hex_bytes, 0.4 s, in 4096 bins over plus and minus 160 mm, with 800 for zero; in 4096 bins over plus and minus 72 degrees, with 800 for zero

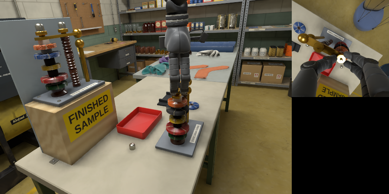R 82 206 521, 0 100 1, -3 1 -100, 18, tips 0 -21 176, 15 18 177, -15 21 178. Base. Camera 1306, -3 41 91, 100 8 0

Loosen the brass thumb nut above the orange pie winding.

7F28057FF800802366FB7800800800800800800800800800800800800
